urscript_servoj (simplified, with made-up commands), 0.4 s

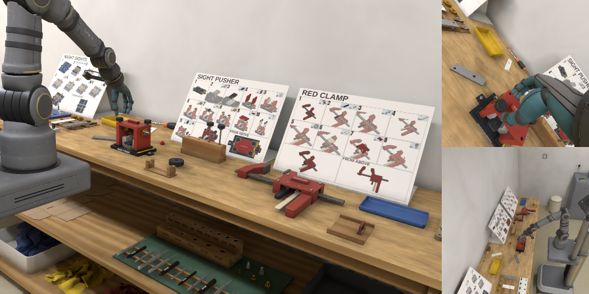R joints -26 -2 -13 128 -5 17 6, 452 94 139, 0 -1 -100, 98 19 0, 41, tips 12 12 104, 20 67 105, 5 66 105. Torso joints 559. Base. Camera -444 -924 422, 80 53 -28, 57 -82 7
servoj([-0.4477, -0.0333, -0.2348, 2.2311, -0.0907, 0.3001, 0.0998])
rq_move(124)
set_thumb([0.012, 0.012, 0.104])
set_index([0.020, 0.067, 0.105])
set_middle([0.005, 0.066, 0.105])
set_torso([0.559])
set_base([0.000, 0.000, 0.0000])

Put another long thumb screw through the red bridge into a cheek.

servoj([-0.3143, 0.1160, -0.3302, 2.0003, 0.2605, 0.4011, -0.3206])
rq_move(122)
set_base([0.000, 0.000, 0.0006])
